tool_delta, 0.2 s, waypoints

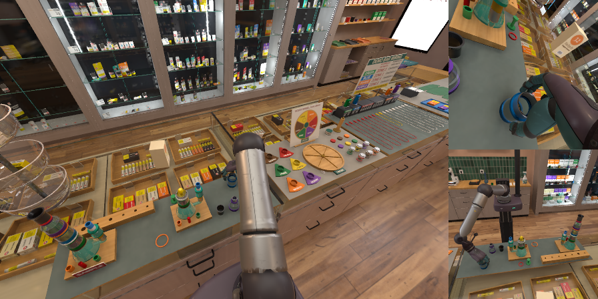R 46 812 658, 1 100 0, -100 1 10, 62, tips 15 9 124, 24 85 125, 6 85 126, -10 40 66, -22 39 59. Base. Camera 866, 0 67 75, 100 0 0

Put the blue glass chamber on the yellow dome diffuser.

R500500502500500500491t500504500i500495500m500495500r500500500l500500500 B500500500
